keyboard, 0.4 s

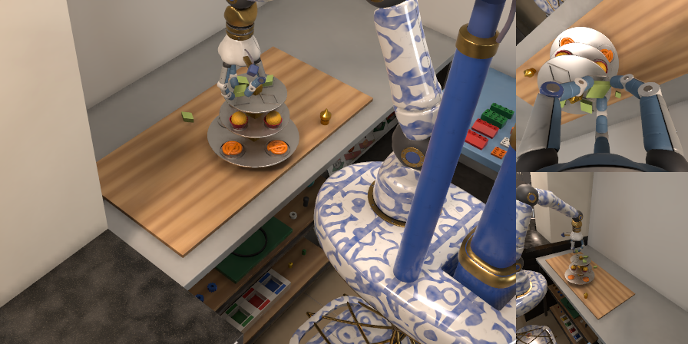R -11 960 1227, -1 100 -1, -98 -1 19, 29, tips 0 -22 146, 19 11 146, -20 11 146. Base. Camera 1188, 3 71 71, 100 -4 0

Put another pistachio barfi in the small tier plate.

> d6 f2 w14 x15
